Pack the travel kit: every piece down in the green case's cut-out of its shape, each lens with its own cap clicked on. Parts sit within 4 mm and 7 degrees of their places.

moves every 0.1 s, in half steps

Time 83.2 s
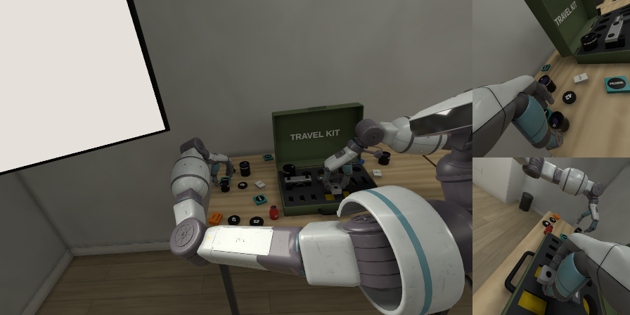C530 R578676461500600499400500506018t521530653i523583655m509555579e716639448 L459680507500600501437501422071t521488653i534396655m509396654e448647379

R467516493500496502500
R484518497
R494514499
hold
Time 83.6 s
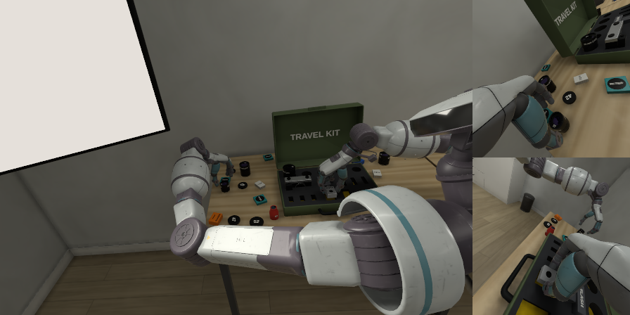C530 R574679461500600499400500504018t521530653i523583655m509555579e712642450 L459679507500600501437501422071t521488653i534396655m509396654e448647379

R500502500
hold
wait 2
R500506500502502498500
R498510502503504497500
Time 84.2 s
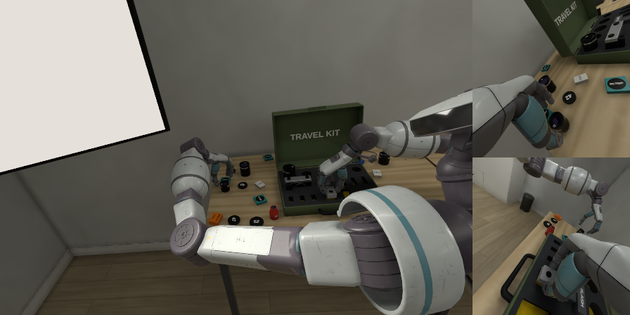C530 R574680461500600500400500505018t521530653i523583655m509555579e712642450 L459679507500600501437501422071t521488653i534396655m509396654e448647379

R498514502
R500514500
R502512500
R500508500
